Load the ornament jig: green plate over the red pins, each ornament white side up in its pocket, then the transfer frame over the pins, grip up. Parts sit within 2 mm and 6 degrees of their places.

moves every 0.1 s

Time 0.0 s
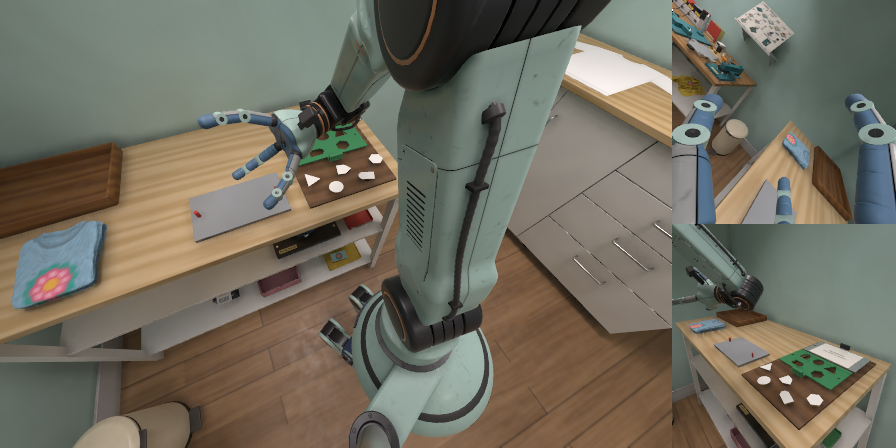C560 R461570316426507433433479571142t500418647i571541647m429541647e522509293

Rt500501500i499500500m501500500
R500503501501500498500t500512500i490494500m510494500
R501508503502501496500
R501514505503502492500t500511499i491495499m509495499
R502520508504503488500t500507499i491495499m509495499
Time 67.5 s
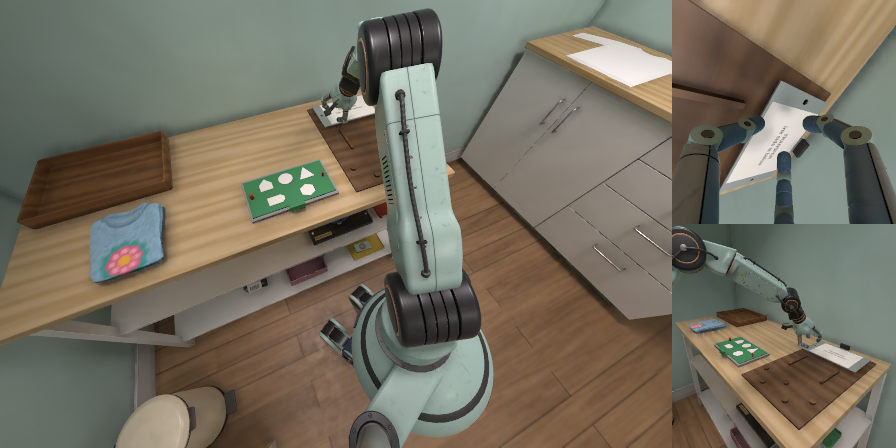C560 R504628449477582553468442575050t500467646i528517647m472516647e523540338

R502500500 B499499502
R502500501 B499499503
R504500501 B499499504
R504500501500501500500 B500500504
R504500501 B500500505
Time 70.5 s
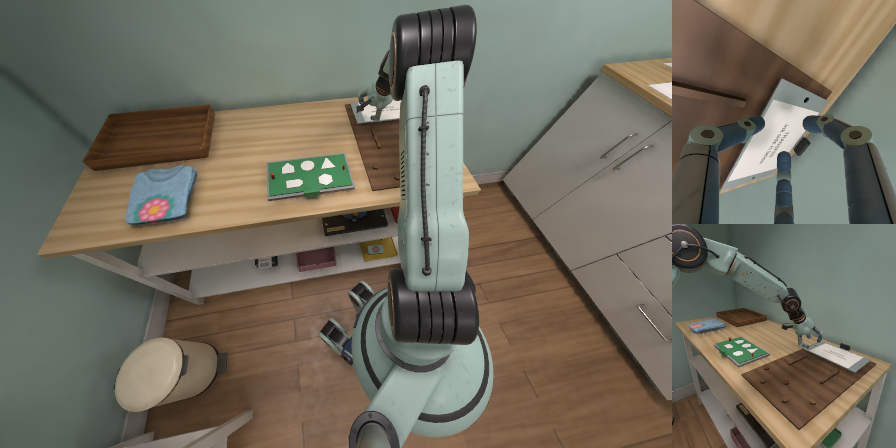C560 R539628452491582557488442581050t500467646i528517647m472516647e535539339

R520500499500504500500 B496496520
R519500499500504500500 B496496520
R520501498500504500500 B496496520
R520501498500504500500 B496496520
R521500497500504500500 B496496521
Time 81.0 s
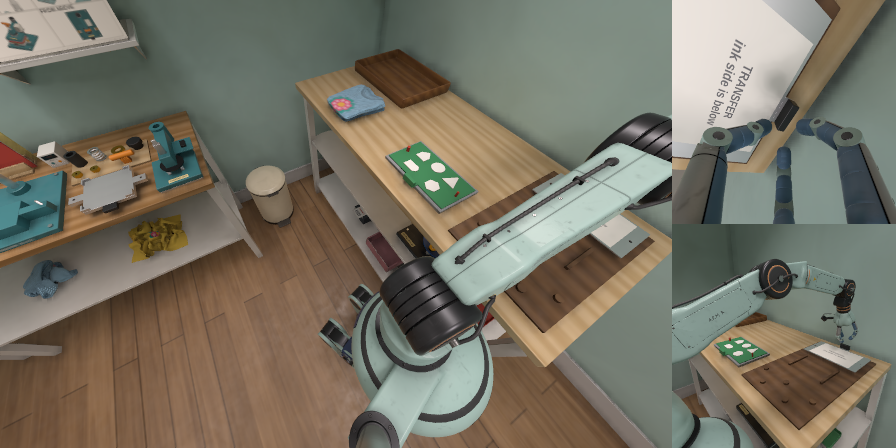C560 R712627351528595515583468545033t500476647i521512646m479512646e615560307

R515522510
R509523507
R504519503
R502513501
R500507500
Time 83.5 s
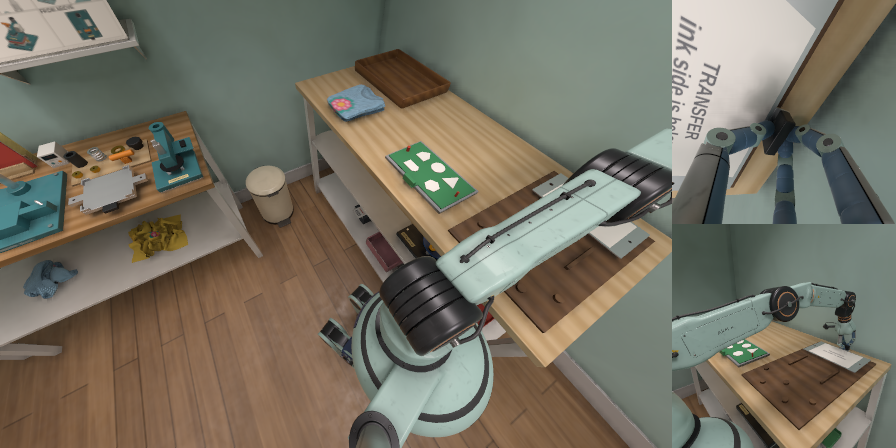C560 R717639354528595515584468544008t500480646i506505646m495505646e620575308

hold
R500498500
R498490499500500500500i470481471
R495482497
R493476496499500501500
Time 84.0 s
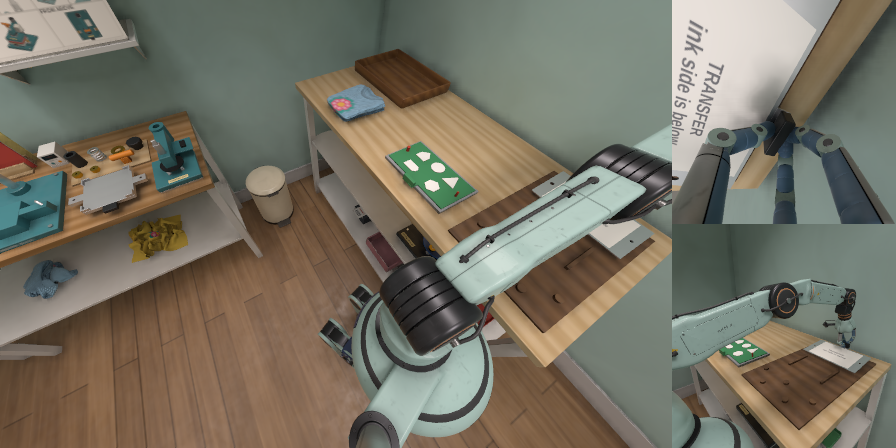C560 R715635353528595515584469544006t500481646i505505646m495505646e619571308

R493474496
R493474496499500501500t500528484
R493474496499500502500m530483472
R493476497
R495482497
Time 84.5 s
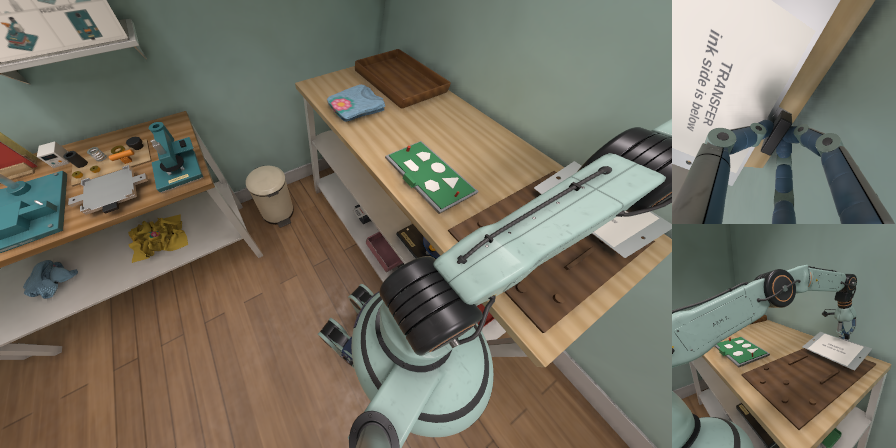C560 R712622351526596513585471545006t500479647i505503644m496503645e616563307

R496490498500500501500
hold
R500499499
R500499499499500501500
hold
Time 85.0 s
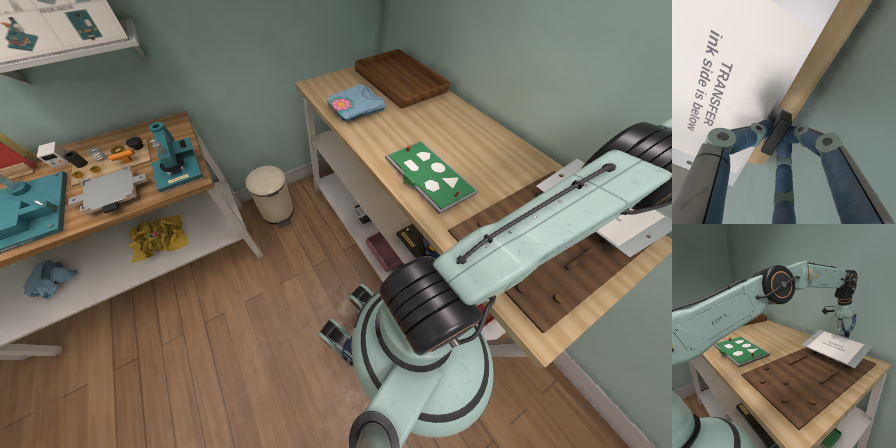C560 R711619351525596513585471545006t500479647i505503644m496503645e616562307

hold
hold
hold
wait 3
R487500504499500503500
R474501508497500505500
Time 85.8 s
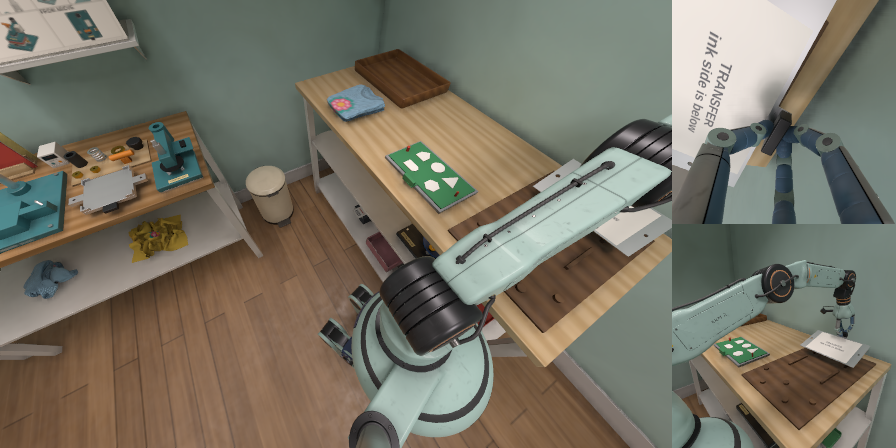C560 R707620352523597512586474545006t500479647i505503645m496503645e615560307

R461500512496500507500i470483473
R452501515495500509500
R449502517494500510500
R447503518494500511500
R447503517494500511500
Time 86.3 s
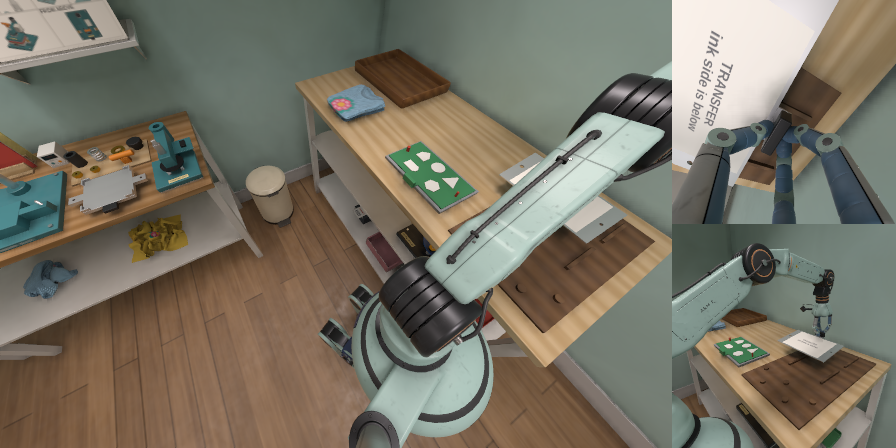C560 R681621360507600503588492547006t500479647i505503645m496503645e603548314

R446503517494500510500
R447504517495500508500
R447504517497500507500
R446505517
R447505517499500502500
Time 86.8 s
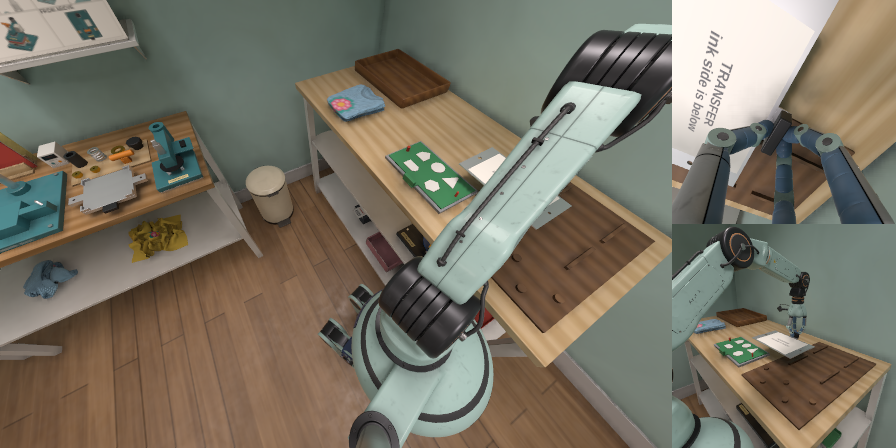C560 R651624370497600498588504547006t500479647i505503645m496503645e588539320

R446505517
R447506517
R447506517
R447506517
R447506516
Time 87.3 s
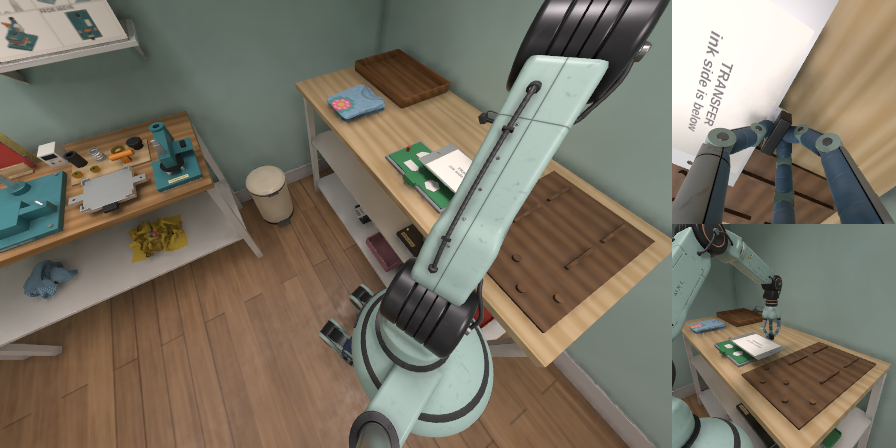C560 R622628379497600498588504547006t500479647i505503645m496503645e571530323

R448506516
R449505516
R453505515
R465504511
R478502507
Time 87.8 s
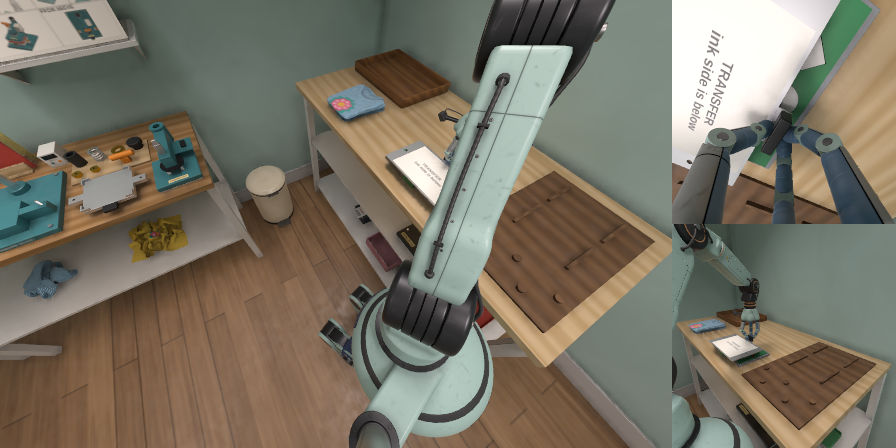C560 R599631387497600497588504547006t500479647i505503645m496503645e558527325

R490500503
R497500501
hold
R500499500
hold
hold
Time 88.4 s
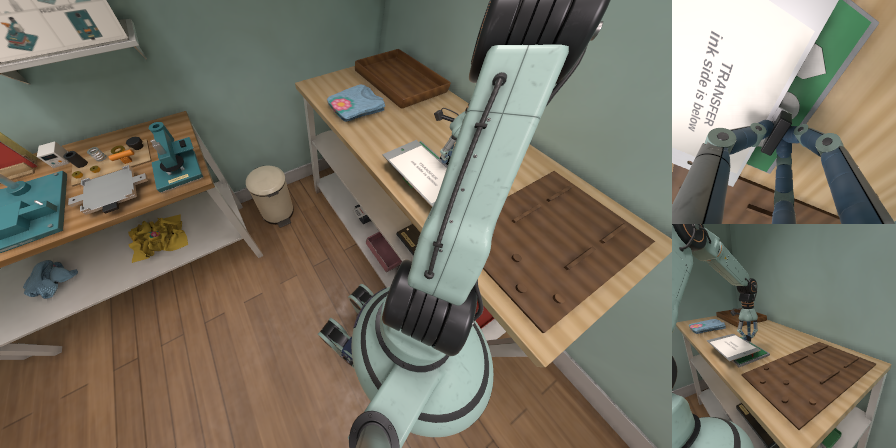C560 R597631388497600498588504547006t500479647i505503645m496503645e557527325

hold
R501499500
hold
hold
hold
R506499506499500501500
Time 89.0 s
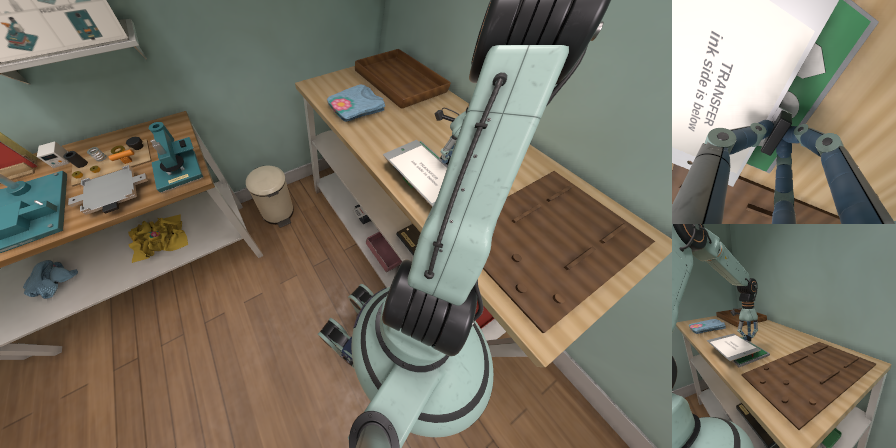C560 R597631388497600497588504547006t500479647i505503645m496503645e557527325

R512499513
R516500517499500502500
R516500516
R513502514
R510504510500500501500
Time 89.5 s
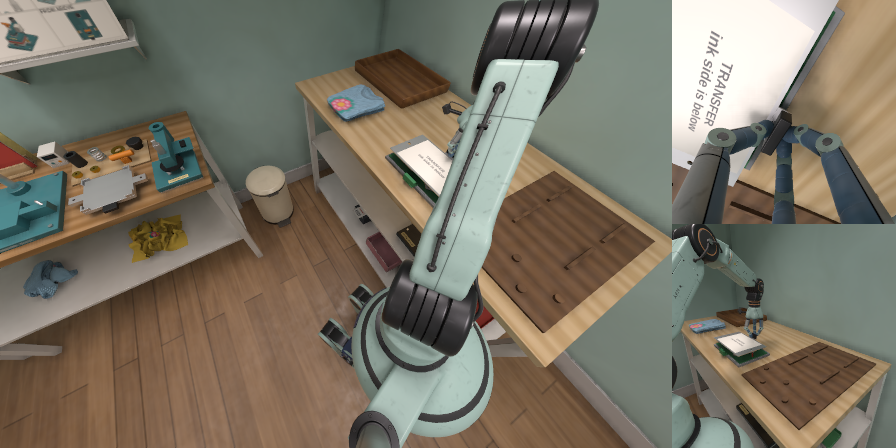C560 R605632396495600496588506547006t500479647i505503645m496503645e563534331

R505505505
R502506502
hold
hold
hold
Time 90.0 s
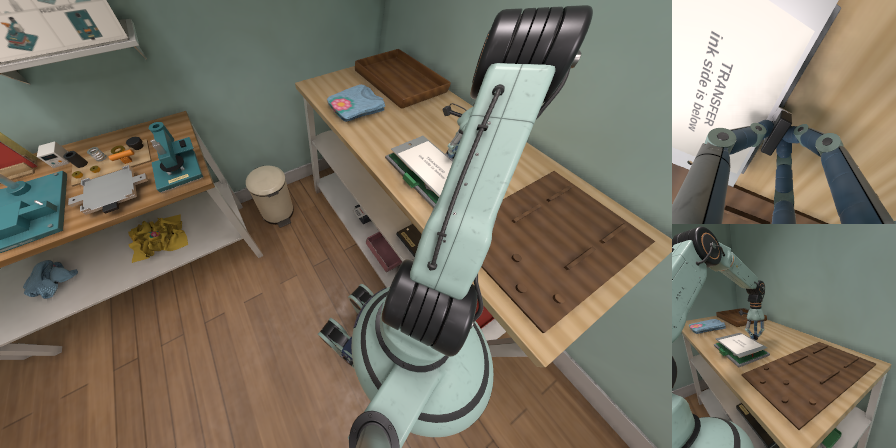C560 R606634397495600497588506547006t500479647i505503645m496503645e565537333

R499501500
R499502500
R500503500
R500503500
R499503500
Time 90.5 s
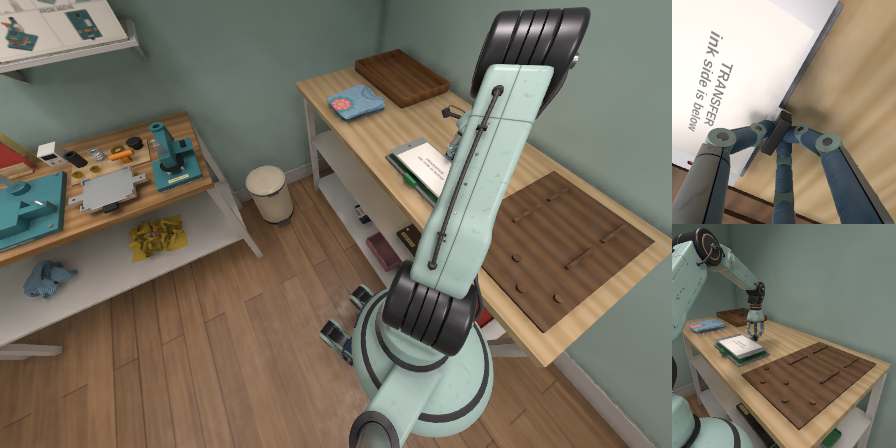C560 R606635397495600497588506547006t500479647i505503645m496503645e565537333

hold
R500501499
R501501499
R501501500
R501501501
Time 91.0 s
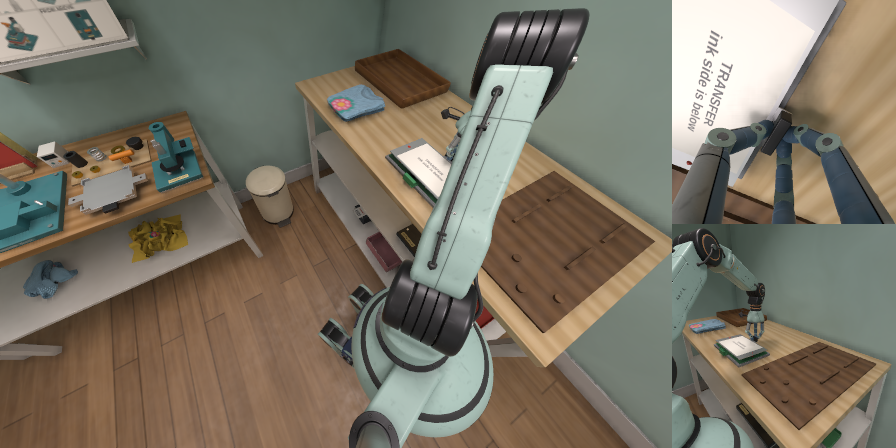C560 R606636397495600497588506547006t500479647i505503644m496503645e565538333

R501502500
R500502500
R500504500
R500505500500500500500
R500505500500500499500
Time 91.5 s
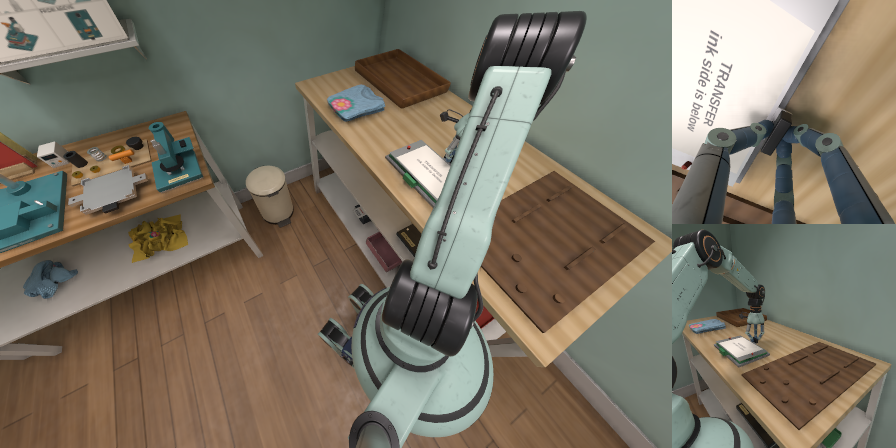C560 R606638397495600497588506547006t500479647i505502644m496503645e565538334

R500503500
R500501500
hold
R500500500
hold
R500501500501500500500t500523488i477487481m523486481
R500500500t500508497i491495495m509495495
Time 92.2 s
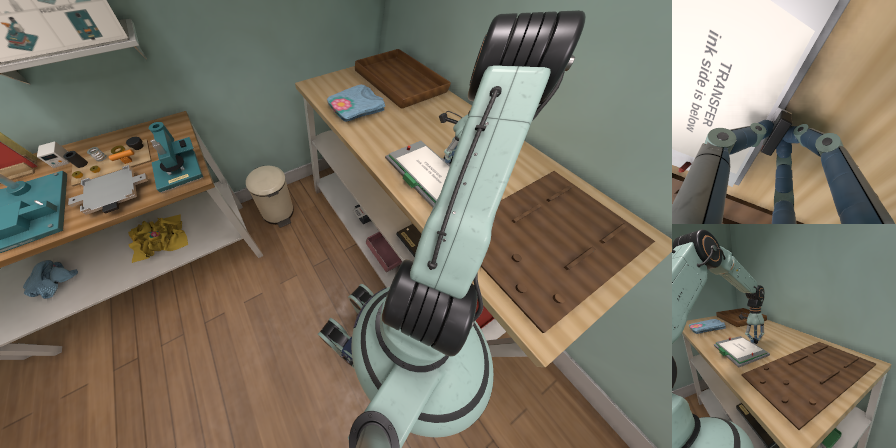C560 R606639397496600498588505547006t500479647i505503644m496503645e565538334

R500499500500500500500t500499500i501500500m499500500
Rt500497500i503502500m497502500
R500498500t500496500i504503500m496503500
R500489500t500486499i517510501m482511501
R500480499i517510501m482510501
